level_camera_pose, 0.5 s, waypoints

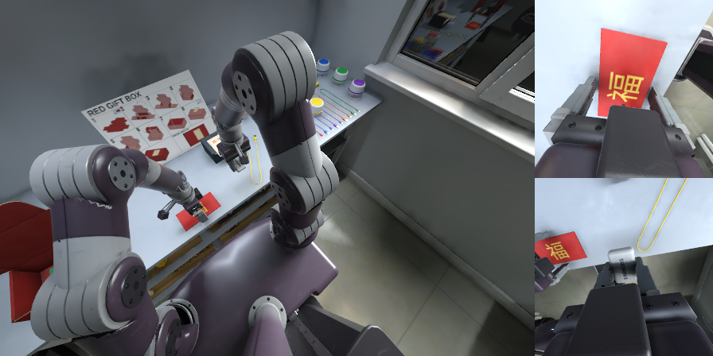R -107 560 386, 0 100 0, 78 0 62, 39. L -278 697 260, 0 100 -1, 65 -1 -76, 94. Base. Camera 711, 0 86 50, 100 0 0
R473640346500600500578500562039 L430674315500600499565499424094 B500500500

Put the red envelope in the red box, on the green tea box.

R473640346500600500578500562035 L430675315500600500565500424090
